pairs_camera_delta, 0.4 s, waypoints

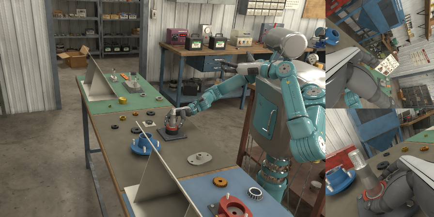R 47 82 1333, -35 73 -58, -93 -21 30, 35, tips 17 11 125, 15 78 125, 6 45 63. L 308 -212 1132, -24 -55 80, 92 -38 2, 96, tips 15 12 123, 21 -106 124, 4 -106 125. Base. Camera 657, 6 -91 -40

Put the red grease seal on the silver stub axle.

R: position x=+0 y=+0 z=+0 grip=+8 thumb thumb_x=+0 thumb_y=-6 thumb_z=+0 index index_x=+0 index_y=+7 index_z=+0 middle middle_x=+0 middle_y=+0 middle_z=+2 | L: position x=+0 y=+0 z=+0 | base forward=+0 left=+0 turn_left=+0.0
